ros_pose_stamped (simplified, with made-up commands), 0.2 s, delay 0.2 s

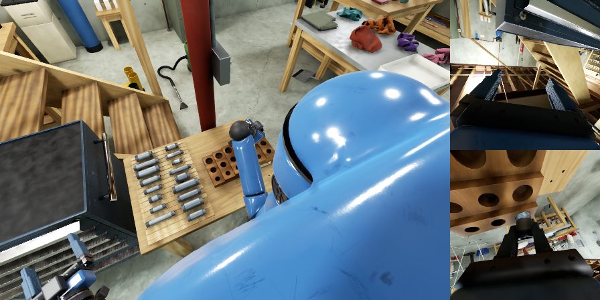R 382 -519 949, 12 -70 -70, 98 -4 22, 32. L 397 245 1079, 99 9 -5, -9 100 0, 94. Base. Head -42 56. Camera 83 -47 1611, 41 -37 -83, -67 -75 0
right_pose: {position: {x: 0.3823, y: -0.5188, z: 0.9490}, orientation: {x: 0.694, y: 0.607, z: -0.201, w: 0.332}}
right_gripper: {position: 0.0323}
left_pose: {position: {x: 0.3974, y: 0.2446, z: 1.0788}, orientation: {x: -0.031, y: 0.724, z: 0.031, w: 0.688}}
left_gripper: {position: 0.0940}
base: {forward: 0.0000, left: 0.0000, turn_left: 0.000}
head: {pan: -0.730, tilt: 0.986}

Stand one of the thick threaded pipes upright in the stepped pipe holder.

right_pose: {position: {x: 0.3849, y: -0.5186, z: 0.9400}, orientation: {x: 0.684, y: 0.624, z: -0.230, w: 0.300}}
right_gripper: {position: 0.0219}
left_pose: {position: {x: 0.3974, y: 0.2444, z: 1.0788}, orientation: {x: -0.031, y: 0.724, z: 0.031, w: 0.688}}
base: {forward: 0.0001, left: -0.0002, turn_left: 0.000}
